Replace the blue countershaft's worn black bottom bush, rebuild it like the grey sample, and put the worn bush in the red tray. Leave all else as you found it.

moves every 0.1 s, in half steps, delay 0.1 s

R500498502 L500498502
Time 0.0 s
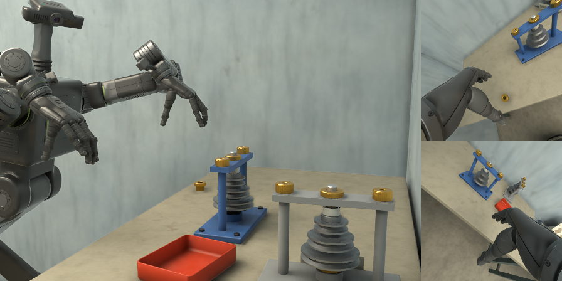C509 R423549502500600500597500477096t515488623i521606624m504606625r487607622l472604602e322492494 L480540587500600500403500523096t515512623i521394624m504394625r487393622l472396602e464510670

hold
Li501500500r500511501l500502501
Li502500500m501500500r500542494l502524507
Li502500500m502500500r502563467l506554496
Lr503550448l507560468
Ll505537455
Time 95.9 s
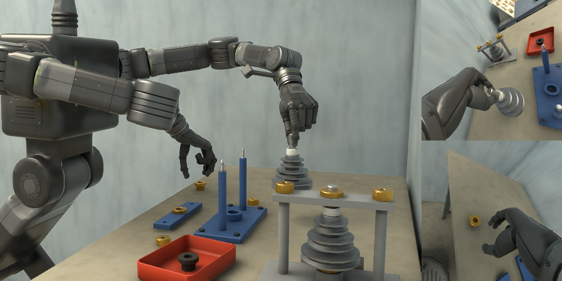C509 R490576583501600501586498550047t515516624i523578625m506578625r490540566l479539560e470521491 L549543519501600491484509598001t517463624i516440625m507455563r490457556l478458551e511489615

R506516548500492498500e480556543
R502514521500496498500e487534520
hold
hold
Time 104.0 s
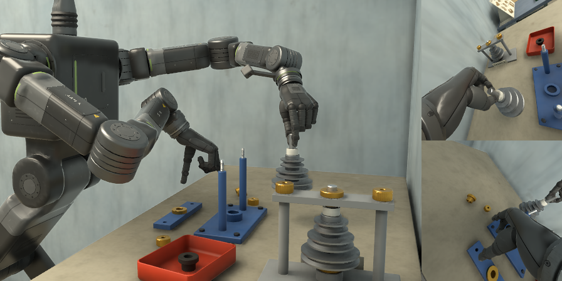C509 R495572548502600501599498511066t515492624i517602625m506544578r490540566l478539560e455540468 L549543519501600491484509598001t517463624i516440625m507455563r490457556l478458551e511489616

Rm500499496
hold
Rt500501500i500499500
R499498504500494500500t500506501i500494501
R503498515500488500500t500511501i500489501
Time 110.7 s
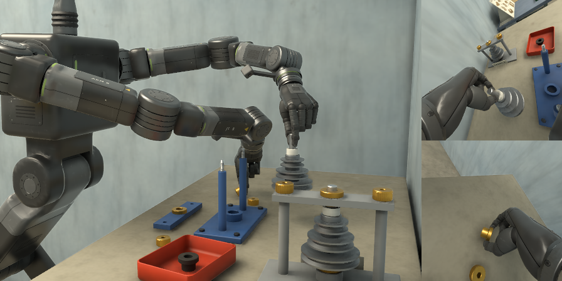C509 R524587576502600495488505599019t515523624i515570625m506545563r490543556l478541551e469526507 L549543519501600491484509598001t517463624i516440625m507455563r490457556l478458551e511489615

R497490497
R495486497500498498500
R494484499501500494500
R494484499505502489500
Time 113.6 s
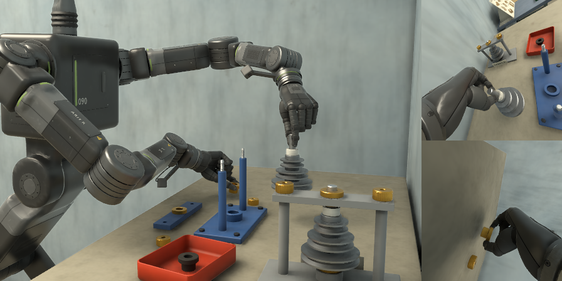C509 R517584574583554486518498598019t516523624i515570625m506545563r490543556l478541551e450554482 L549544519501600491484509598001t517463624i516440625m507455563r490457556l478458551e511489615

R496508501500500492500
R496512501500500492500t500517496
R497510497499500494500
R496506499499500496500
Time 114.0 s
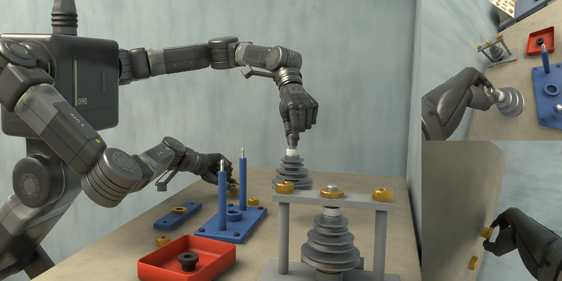C509 R517585574585551486518497598019t516524624i515570625m506545563r490543556l478541551e448556483 L549544519501600491484509598001t517463624i516440625m507455563r490457556l478458551e511489615

R496506499t500513497i502488497
Rt500504499i500496499
R498500500t500499500i500501500
Rt500499500i500501500
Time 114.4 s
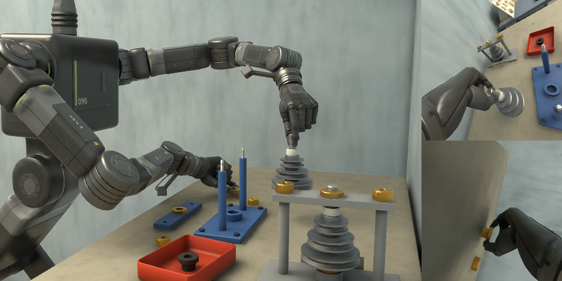C509 R517587574586550485518497598020t515523624i515570625m506545563r490543556l478541551e447558483 L549543519501600491484509598001t517463624i516440625m507455563r490457556l478458551e511489615

Rt500498500i500501500
Rt500498500i500502500
Rt500495500i500505500m500499502r500499501l500499501
Rt500493500i500508500m500499505r500499502l500499504
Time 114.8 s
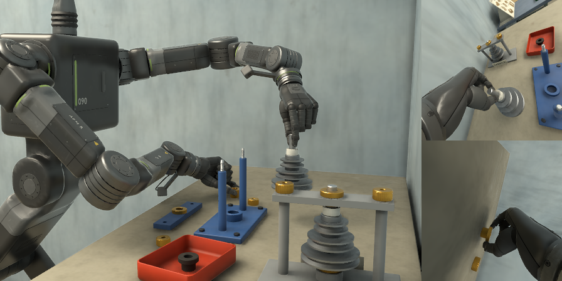C509 R517587574585550485518497598023t515521624i515572625m506545563r490543556l478541551e447558483 L549544519501600491484509598001t517463624i516440625m507455563r490457556l478458551e511489615

Rt500494500m500500506r500498506l500499503
Rm500500506r500499504l501499506
Rm500500505r500499507
Rm500499505r500499505l501499504
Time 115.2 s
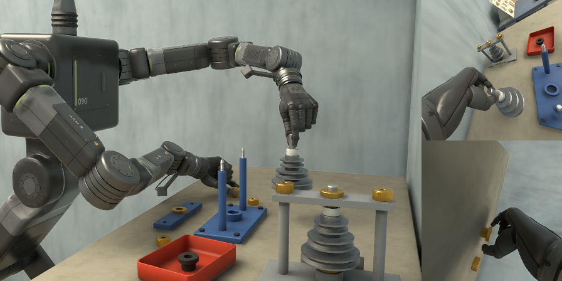C509 R517587574585550485518497598033t515514624i515580625m506544570r490541561l479540557e447558483 L549544519501600491484509598001t517463624i516440625m507455563r490457556l478458551e511489615

Rr500499503
Rr500500501l500500501
Rr500500501
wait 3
R496494499
R496482499
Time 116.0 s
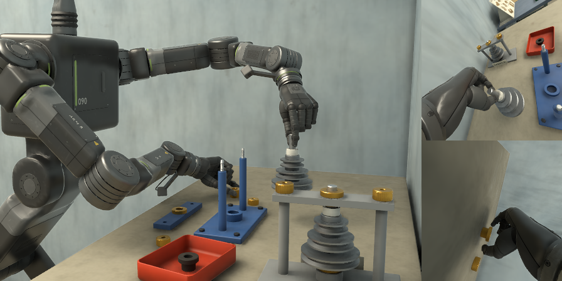C509 R517587574585550485518497598033t515513624i515580625m506544574r490540566l479539560e447558483 L549544519501600491484509598001t517463624i516440625m507455563r490457556l478458551e511489615

R497468497500502502500
R498460500502504509500
R498462502503506515500
R500468500504506517500
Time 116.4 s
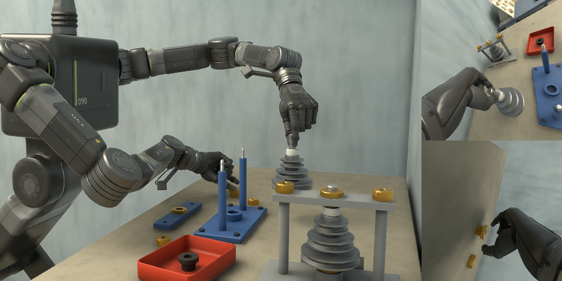C509 R517583574584552484520497598033t515513624i515580625m506544574r490540566l479539560e449556483 L549544519501600491484509598001t517463624i516440625m507455563r490457556l478458551e511489615

R498476500504506517500
R498484500e516482502
R496492499501502504500
hold
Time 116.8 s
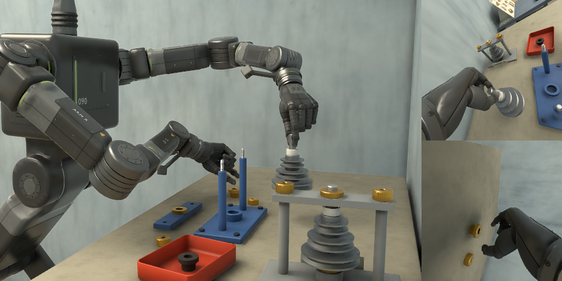C509 R517578574577561483524497597033t515513624i515580625m506544574r490540566l479539560e453552484 L549544519501600491484509598001t517463624i516440625m507455563r490457556l478458551e511489615

hold
hold
Rt500499500i500501500m500500501
Rt500494501i502508501m499501511
Rt500485501i505517501m499513533
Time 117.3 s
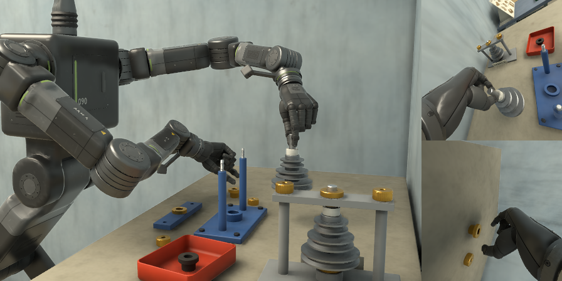C509 R517578574577561483524497597034t515513624i515581625m506543575r490540566l479539560e453551484 L549543519501600491484509598001t517463624i516440625m507455563r490457556l478458551e511489615

Rt500479499i506518500m499541546
Rt500481498i504515498m501554536
Ri504509498m501548516
Rm501527503
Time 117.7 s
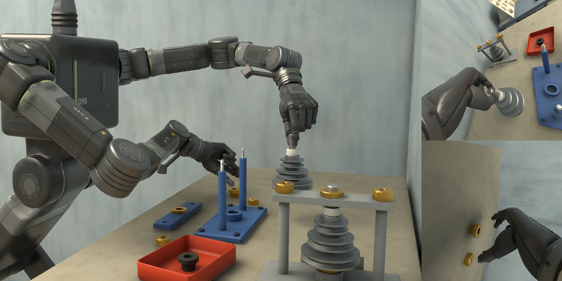C509 R517579574577561483524497597091t515490624i521602625m505589625r490540566l479539560e453551484 L549544519501600491484509598001t517463624i516440625m507455563r490457556l478458551e511489615

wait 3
Rm500500499
Rt500507501i500495501m500498499
R498496502503504505500t500512501i500489501m500492499
R498496502506508510500t500515501i500486501m500488500
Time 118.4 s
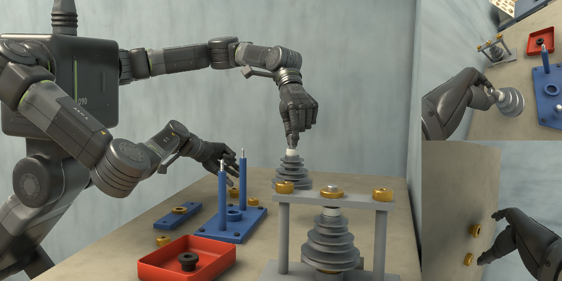C509 R517579574577561483524497597096t515489623i523604625m506606625r490540566l479539560e453551484 L549544519501600491484509598001t517463624i516440625m507455563r490457556l478458551e511489615

R498496500513514517500t500513500i501488500m500487500
R500496500516520522500t500513500i501489500m500487501e505496513
R500494500519524527500t500512500i500489500m500488500e520478511
R500494500519524527500t500507500i500495500m500488500e529464507
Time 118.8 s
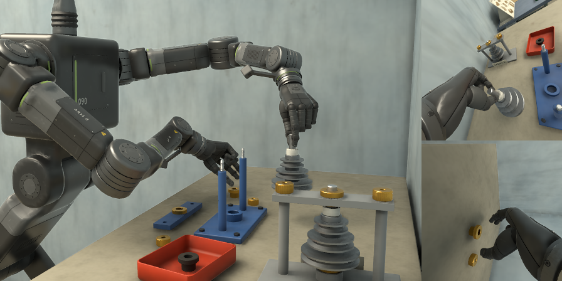C509 R517579574568571481533493594067t515507624i524587626m506590625r490540566l479539560e453552486 L549543519501600491484509598001t517463624i516440625m507455563r490457556l478458551e511489615

R500494498519524527500t500505500i500495500m500495500e526468504
R502494500521524527500t500502500i500496500m500495500e521470505
R500494500521524527500t500503500i500497500m500499500r500500499l500500499e517474506
R500496498519524527500t500499500m500499500r499500500l501500500e520470504
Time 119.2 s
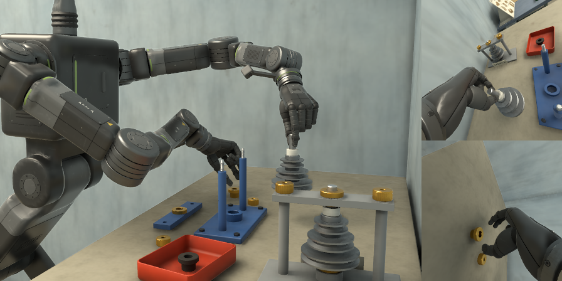C509 R517579574550584481550489586049t515515624i524579626m506580625r490540566l479539560e458546487 L549544519501600491484509598001t517463624i516440625m507455563r490457556l478458551e511489615

R500496498518524529500t499500500m500499500r499500500e516474503
R502496498520524529500r500500501e518472502
R502496498521524527500e515476499
R503496497519524527500e515472497
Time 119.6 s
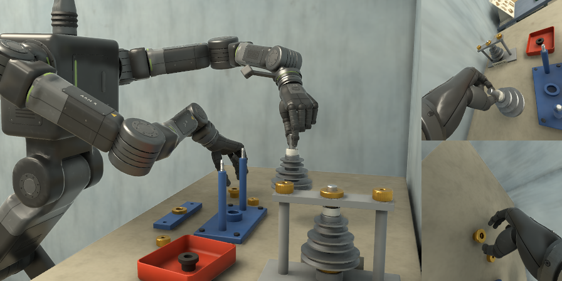C509 R517579574530595487566490575048t515515624i524578626m506578625r490540566l479539560e462540487 L549543519501600491484509598001t517463624i516440625m507455563r490457556l478458551e511489615

R501496496519522527500t501500500e511476498
R501496496519522527500e513472497
R498498498516520522500
R500498498511514515500
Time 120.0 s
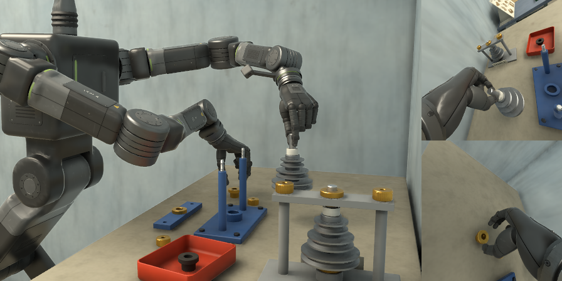C509 R517579574508600498580495560048t515516624i524578626m506578625r490540566l479539560e465534487 L549544519501600491484509598001t517463624i516440625m507455563r490457556l478458551e511489615

R498496500507508508500
hold
hold
R496498499
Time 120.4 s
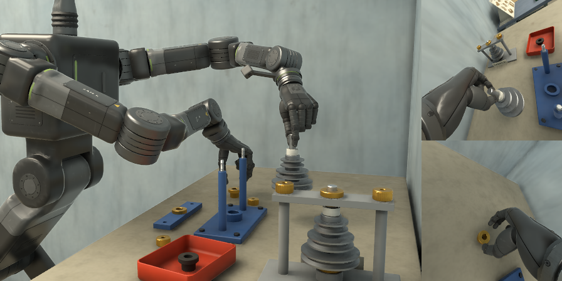C509 R518579574502600502583497556048t515516624i524578626m506578625r490540566l479539560e464535487 L549543519501600491484509598001t517463624i516440625m507455563r490457556l478458551e511489616

hold
R496502499
R495510497
R493518496
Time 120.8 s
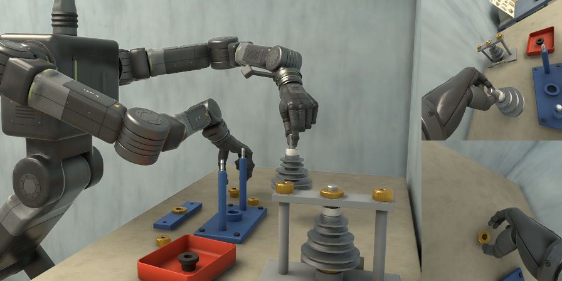C509 R518580574502600501583497556048t515516624i524578626m506578625r490540566l479539560e464535487 L549543519501600491484509598001t517463624i516440625m507455563r490457556l478458551e511489616

R495522497
R496522499
R496522499
R496516501e500502502
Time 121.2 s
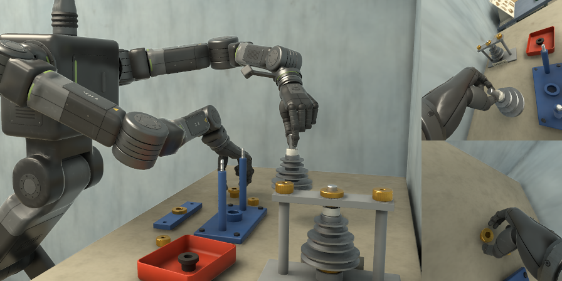C509 R517584574502600501583497556048t515516624i524578626m506578625r490540566l479539560e463538487 L549544519501600491484509598001t517463624i516440625m507455563r490457556l478458551e511489616

hold
hold
hold
Rt500505500i500494500m500495500
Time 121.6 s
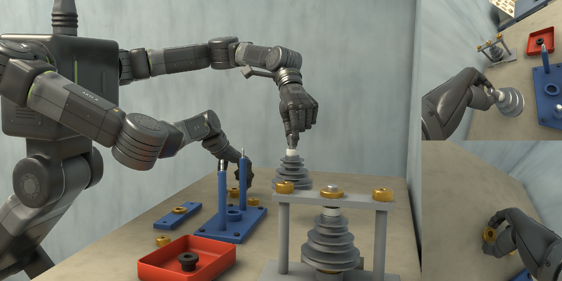C509 R517587574502600501583497556048t515516624i524578626m506578625r490540566l479539560e463538487 L549544519501600491484509598001t517463624i516440625m507455563r490457556l478458551e511489616

R496498499t500510500i500489500m500489500
Rt500512500i500489500m500489500
Rt500503499i500498499m500499499r500500499
Rt500507498i499498498m500499498r500500498l500500498
